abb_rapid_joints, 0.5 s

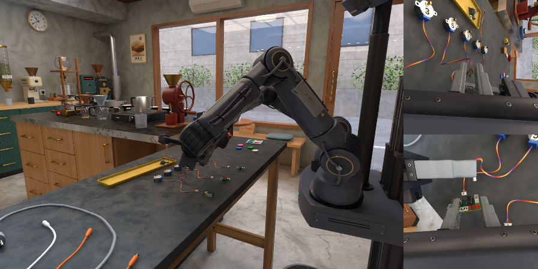R joints -20 66 47 73 122 -40 47, 478 292 80, 20 63 -75, 54 -71 -45, 31. L joints -7 38 -61 91 78 88 118, 525 315 98, 49 -73 -49, -5 -58 81, 14. Torso joints 430. Camera 148 1040 349, 40 -89 -21, -91 -41 0
T_ROB_R: MoveAbsJ [-20.2,66.1,47.3,72.6,122.0,-39.6,46.6], vmax, fine, tool0;
T_ROB_R: g_MoveTo 30.9;
T_ROB_L: MoveAbsJ [-7.1,38.2,-61.1,91.4,77.6,88.3,118.1], vmax, fine, tool0;
T_ROB_L: g_MoveTo 13.7;
Set_torso [429.7];

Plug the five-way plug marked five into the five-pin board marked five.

T_ROB_R: MoveAbsJ [-20.3,66.3,47.3,72.3,122.0,-39.7,46.5], vmax, fine, tool0;
T_ROB_R: g_MoveTo 21.1;
T_ROB_L: MoveAbsJ [-4.6,39.6,-59.7,88.1,77.0,92.0,120.5], vmax, fine, tool0;
T_ROB_L: g_MoveTo 8.1;
